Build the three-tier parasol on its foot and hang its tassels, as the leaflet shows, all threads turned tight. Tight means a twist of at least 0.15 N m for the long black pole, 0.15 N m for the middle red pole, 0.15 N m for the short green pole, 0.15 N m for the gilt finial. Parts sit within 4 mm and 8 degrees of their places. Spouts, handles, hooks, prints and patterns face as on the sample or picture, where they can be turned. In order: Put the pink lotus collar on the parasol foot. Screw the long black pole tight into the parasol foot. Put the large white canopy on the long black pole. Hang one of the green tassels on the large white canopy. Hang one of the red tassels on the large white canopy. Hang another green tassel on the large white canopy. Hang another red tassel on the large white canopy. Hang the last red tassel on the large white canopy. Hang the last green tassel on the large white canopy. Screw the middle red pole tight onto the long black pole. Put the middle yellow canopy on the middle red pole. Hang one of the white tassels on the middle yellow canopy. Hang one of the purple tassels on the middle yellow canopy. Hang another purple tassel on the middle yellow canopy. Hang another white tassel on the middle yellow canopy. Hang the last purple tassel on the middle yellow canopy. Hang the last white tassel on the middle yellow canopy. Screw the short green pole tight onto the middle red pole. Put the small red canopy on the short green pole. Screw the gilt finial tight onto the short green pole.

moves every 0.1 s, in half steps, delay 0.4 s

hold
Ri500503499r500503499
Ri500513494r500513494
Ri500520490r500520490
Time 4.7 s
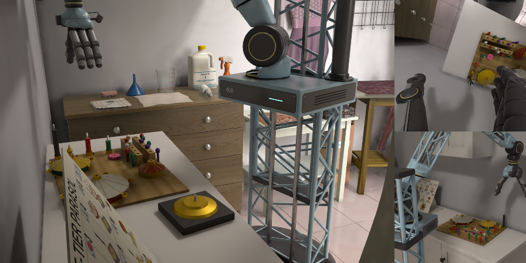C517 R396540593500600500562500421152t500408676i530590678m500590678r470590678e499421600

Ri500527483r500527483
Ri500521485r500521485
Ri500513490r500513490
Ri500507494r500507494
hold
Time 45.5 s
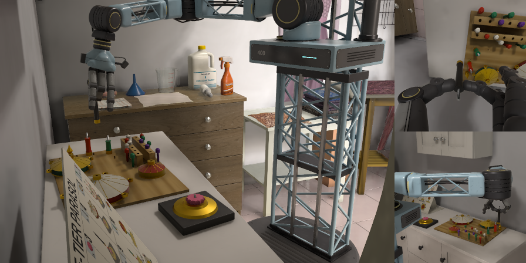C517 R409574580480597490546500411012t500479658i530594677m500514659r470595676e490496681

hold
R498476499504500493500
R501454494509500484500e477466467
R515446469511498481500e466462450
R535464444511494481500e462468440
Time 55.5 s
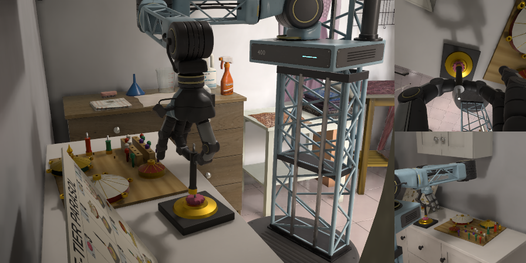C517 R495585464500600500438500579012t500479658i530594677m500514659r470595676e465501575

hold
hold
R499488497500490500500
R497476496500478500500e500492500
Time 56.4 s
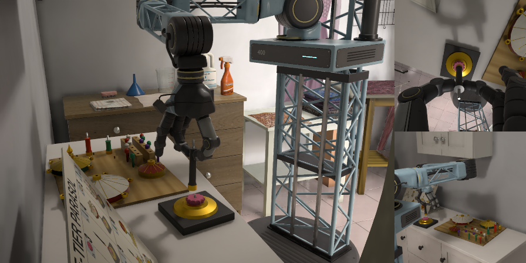C517 R494582463500600500433500574012t500479658i530594677m500514659r470595676e465499574

R499496497500424500500e500500500
R499496497500424500500
R499496497500424500500e500498500
R499496497500424500500e500502500
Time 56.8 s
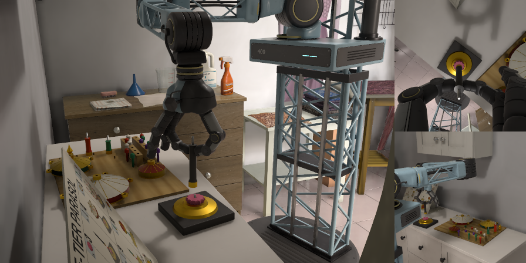C517 R494580463500600500409500542012t500479658i530594677m500514659r470595676e465498574

R497496496500422500500e500504500
R497496496500422500500
R500498496500424500500e500498500
R500498496499424502500e500502500
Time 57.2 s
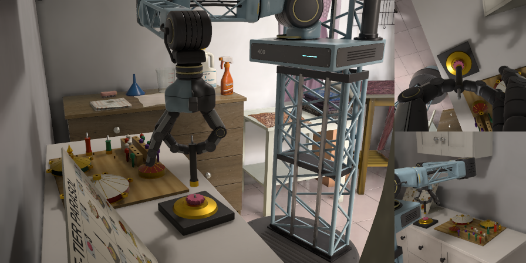C517 R494580462500600500401500489012t500479658i530594677m500514659r470595676e466498573

R499498497500424500500
R497496496500422500500e500500500
R497496496500422500500e500502500
R497498496500424500500e499506497
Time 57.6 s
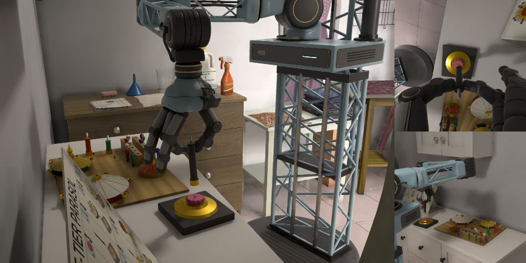C517 R494579462500600500421500439012t500479658i530594677m500514659r470595676e466498573

R497498496500424500500
R498498495499424502500e502498496
R499500497499424502500
R497496496500426500500e500502500
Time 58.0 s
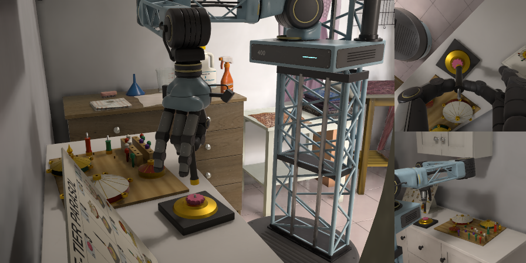C517 R493579461500600500464500407012t500479658i530594677m500514659r470595676e466498572

R497492496500430500500e501502494
R499500497500436500500e501508494
R499500497500444500500
R499498497500452500500
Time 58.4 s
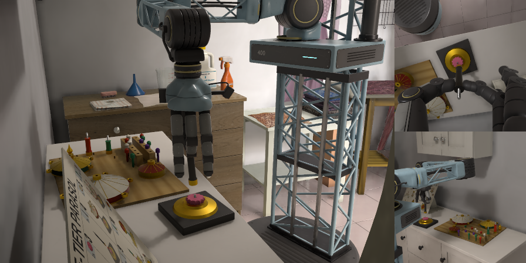C517 R493579460500600500517500401012t500479658i530594677m500514659r470595676e466498572

R498498499499458502500e500498500
R498498499499474502500
R500498500500490500500
hold
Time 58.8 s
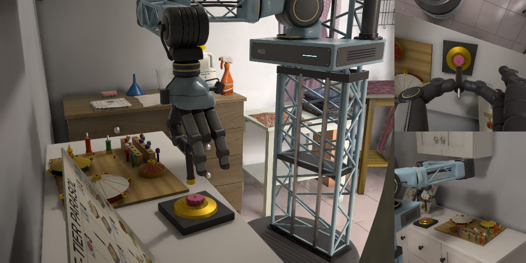C517 R493578459500600500559500419012t500479658i530594677m500514659r470595676e466498571

hold
hold
R500500500
hold
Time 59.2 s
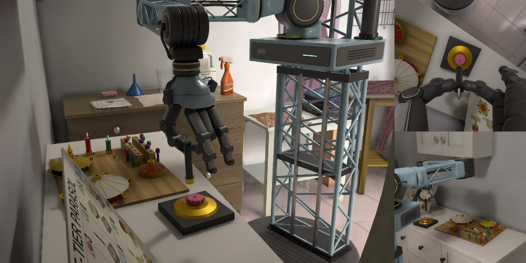C517 R492578459500600500574500433012t500479658i530594677m500514659r470595676e466498571

hold
R509516509496500503500e496518516
R517530519493498505500
R520536522490498506500
R515524515490500506500
R510518510
